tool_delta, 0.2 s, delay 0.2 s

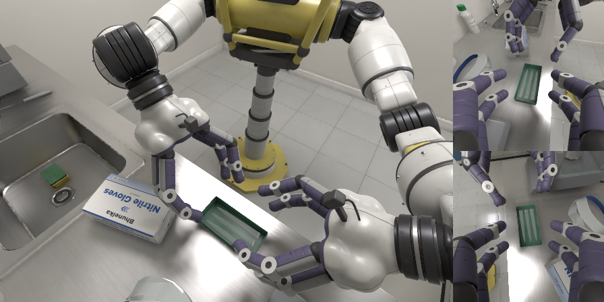R -36 468 266, 44 80 -41, -70 3 -71, 108, tips 29 -67 235, 29 66 235, -29 66 235, -29 -67 235. L 79 467 183, -72 60 36, 44 -1 90, 109, tips 29 67 235, 29 -67 235, -29 -67 235, -29 67 235. Camera 598, 0 77 64, 100 0 0

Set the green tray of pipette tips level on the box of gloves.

R503505509495499501501t500500500i500500500m500500500r500500500 L496493505501496500501t500501500i500500500m500500500r500500500
